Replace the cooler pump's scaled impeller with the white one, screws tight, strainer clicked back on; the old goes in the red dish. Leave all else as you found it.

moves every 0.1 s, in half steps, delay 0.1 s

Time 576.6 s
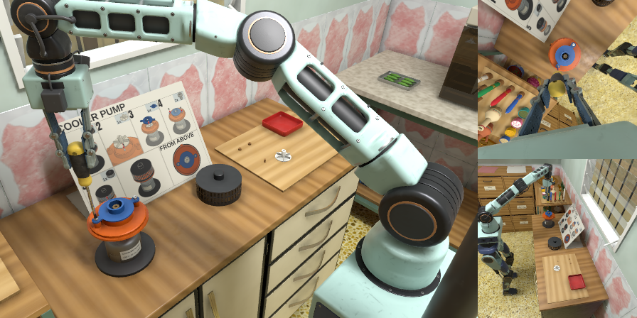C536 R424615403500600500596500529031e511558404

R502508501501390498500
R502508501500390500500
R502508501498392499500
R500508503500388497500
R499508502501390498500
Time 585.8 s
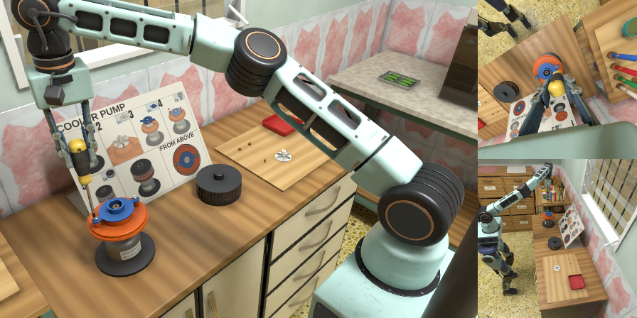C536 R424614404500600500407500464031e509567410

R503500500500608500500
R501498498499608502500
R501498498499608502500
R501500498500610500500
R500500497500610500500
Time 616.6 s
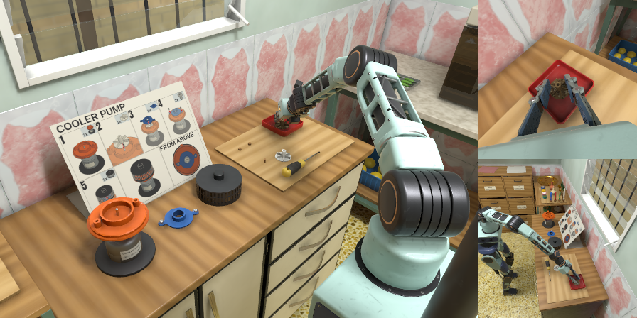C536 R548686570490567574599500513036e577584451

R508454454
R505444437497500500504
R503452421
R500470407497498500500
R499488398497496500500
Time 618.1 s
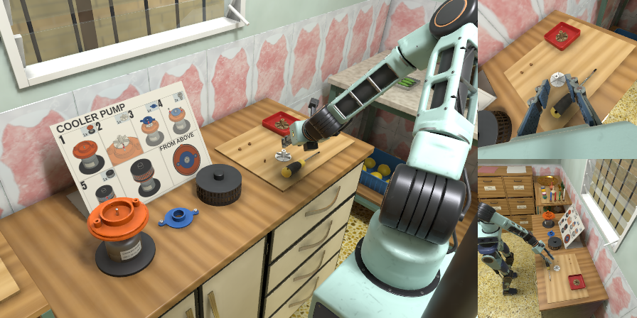C536 R548671504486569571598500520040e608554430

R500502490
hold
R500502500
R500502500
R498510513
R493522530
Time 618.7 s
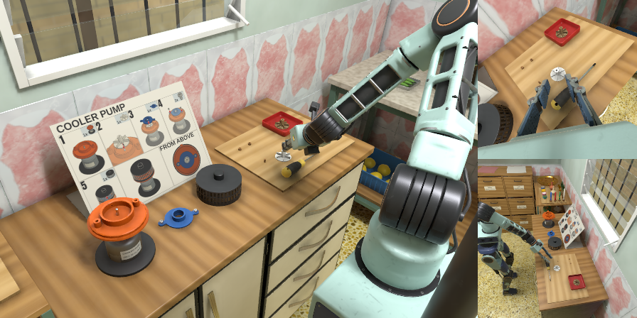C536 R548672502486570570598500520040e608555431

R489536546
R488544558
R488542555
R491538543
R494530533500498500500
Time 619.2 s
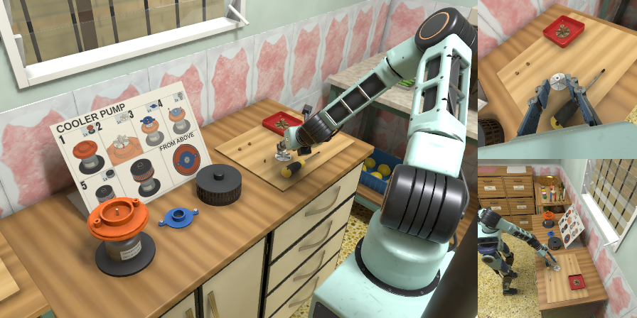C536 R545682515486570570598500519040e605566440

R497524525
R498514513
R499506504
R500500500
R500500500500500500460
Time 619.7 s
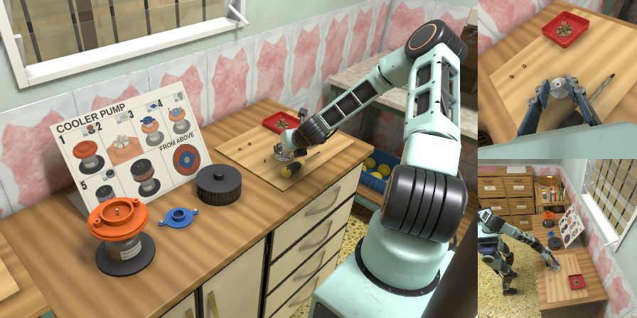C536 R544686520486570570598500520040e604570442

hold
hold
hold
hold
hold
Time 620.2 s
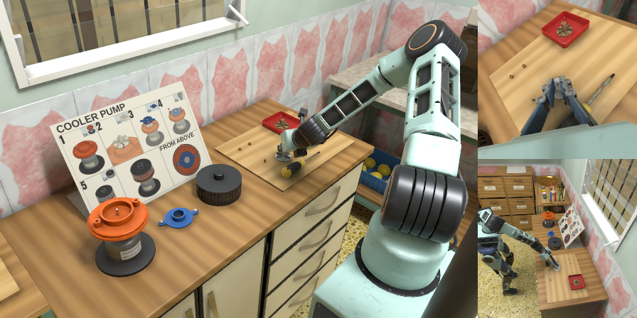C536 R544686520486570570598500520014e604570442

hold
hold
R495476497
R488454489500498500500
R469450471497492498500
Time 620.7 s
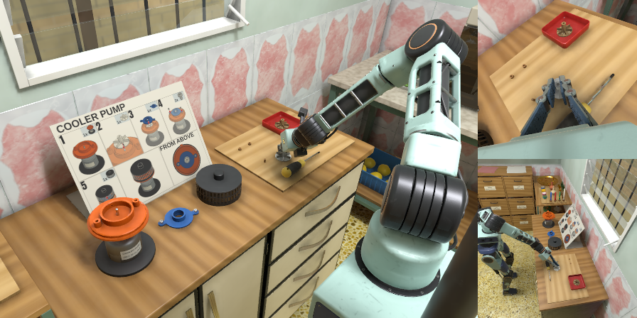C536 R544683519485570570598500520013e603566440

R449460451495486497500
R434468438495484497500
R426472432494482498500
R422474430494480498500
R422474430494480498500
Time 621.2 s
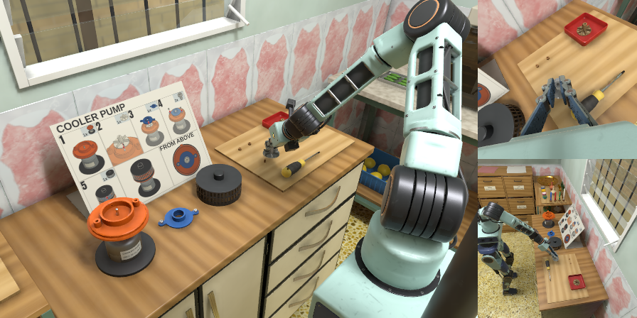C536 R528673504478573564594499534013e594553435

R424474428494480498500
R422474427494478498500
R424474428496478499500
R422474430496480499500
R422474430497480500500
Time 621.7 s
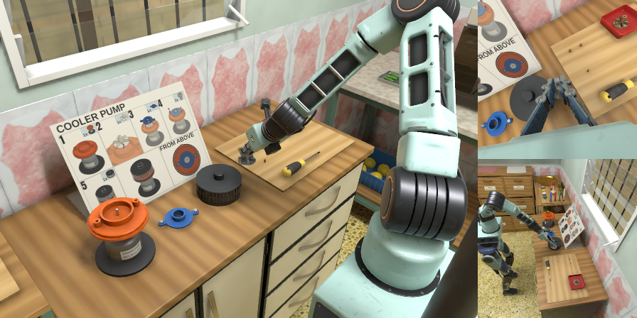C536 R507666484467576556586499552013e583544429

R422474427497478500500
R425474429499478502500
R425474429499478502500
R422474430499478502500
R422474430499480502500
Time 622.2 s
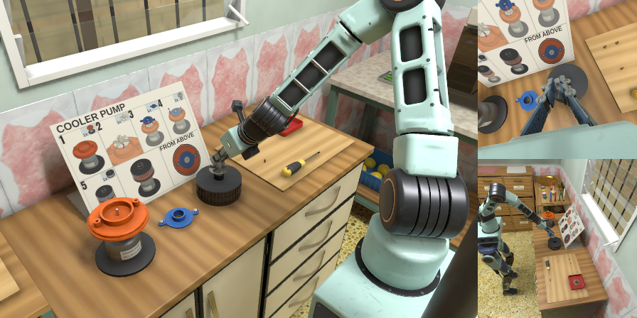C536 R487659464456577547573500568013e573538423

R421472429500478503500
R424474428500478503500
R422474427500478503500
R421472429500478503500
R422474427502478504500e465500490
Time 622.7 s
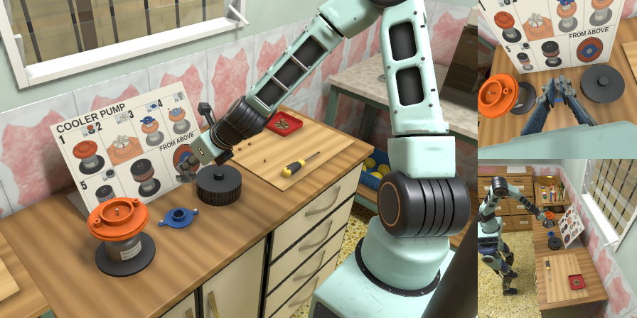C536 R466652444447576538559501581013e563534417

R422476427504480505500e467506498
R424484428503480507500
R422490427501478506500
R421496429504480505500
R430500436504482505500
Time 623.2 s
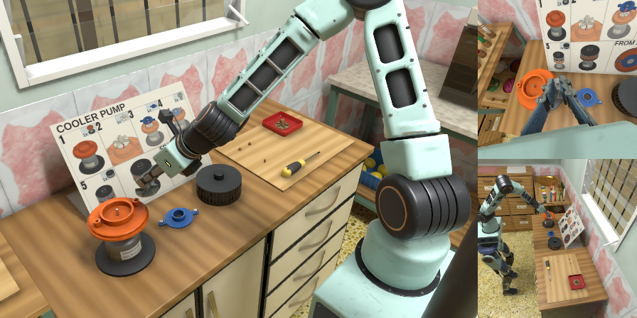C536 R445647424437572528542501591013e551537417

R446500449504486505500
R466500466502490504500
R483500483500494503500
hold
hold
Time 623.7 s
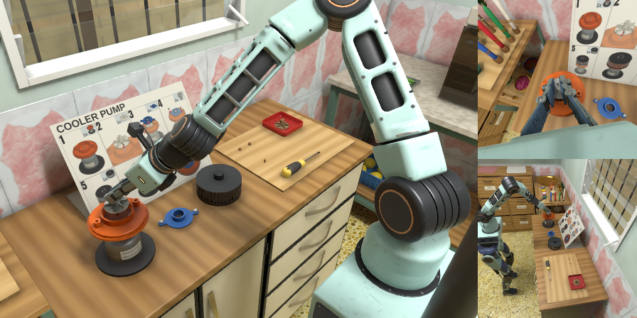C536 R434647413433570524533500594013e545541418

hold
R500510500
R500520500
R499522502
R500520500
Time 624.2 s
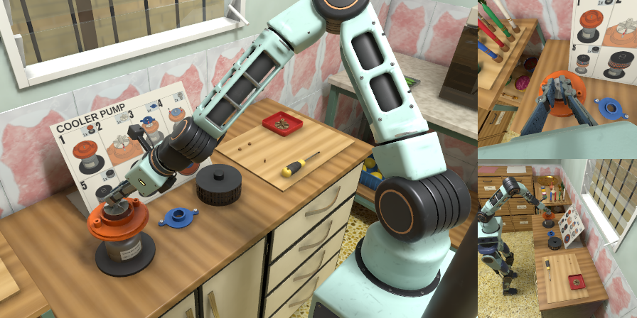C536 R434650413432570523533500594013e544544421

R500512500
hold
hold
hold
R500508500
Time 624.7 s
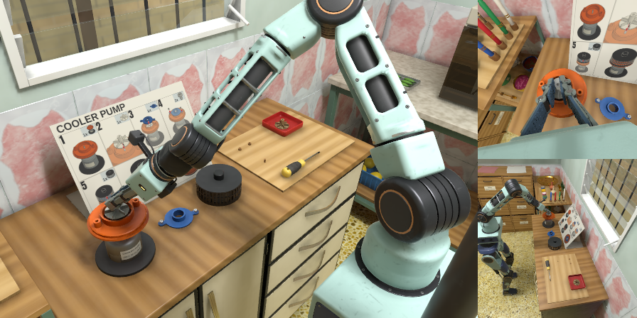C536 R434652413432570523533500594013e543545422

R500516500
R500518500
R500516500
R500510500
hold
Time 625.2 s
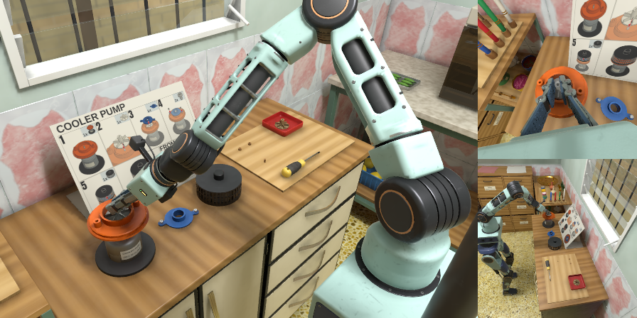C536 R434655413432570524533500594013e542548424

hold
R500506500500500500521
hold
hold
hold
hold
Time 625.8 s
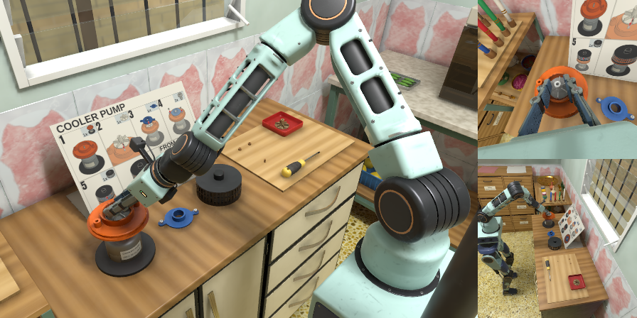C536 R434656413432570524533500594034e542549424

hold
R508490499
R519472494
R536454491
R555442492498502499500
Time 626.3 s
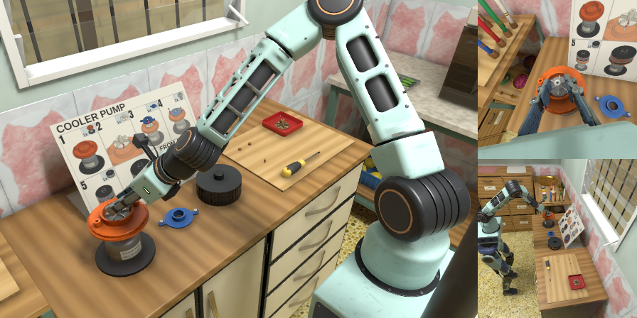C536 R438650412432569524533500594034e546543421

R567452506498506499519
R576474527500510497500
R580502547500512497500
R580524557498514499500
R574546555498516499500
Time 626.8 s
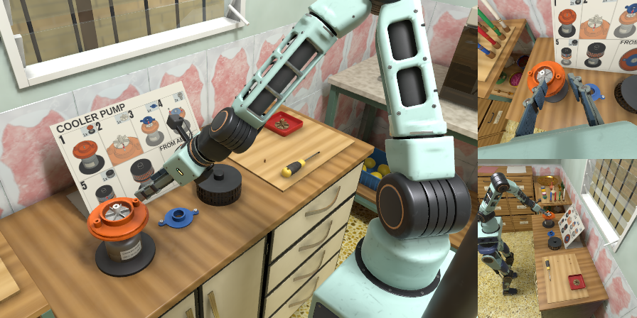C536 R458646421435570529541500591053e563533416

R566564549500516497500
R553576540500516497500
R547586534500516500500
R544586531500514500500
R541582529501514498500
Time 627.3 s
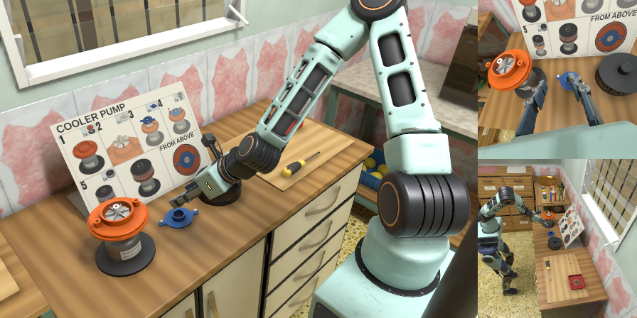C536 R473666432440571537554501584053e566551435

R533568523501512498500
R523552516500508500500
R515530510500506500500
hold
R502502501
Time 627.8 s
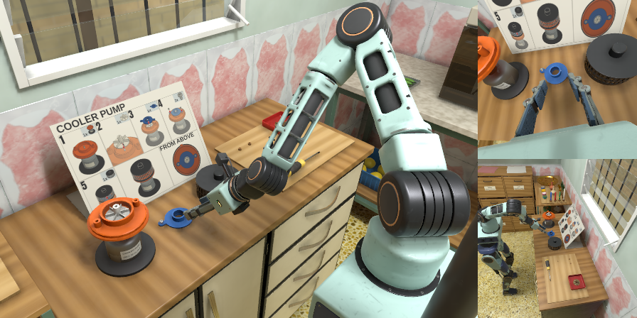C536 R478678436443571542560500580053e565563442

hold
hold
R487508508
R471520516
R455530525
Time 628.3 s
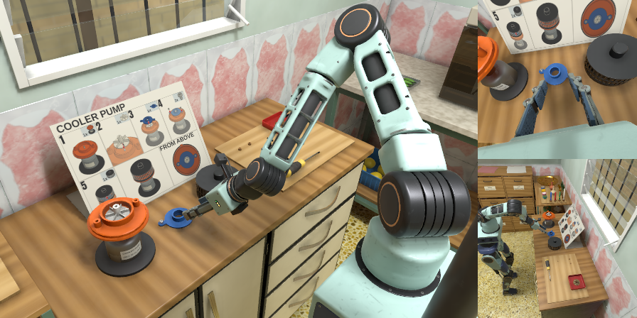C536 R475680438443571542560500580053e563565443

R450534528
R458532524
R468528521
R477524515
R485522511
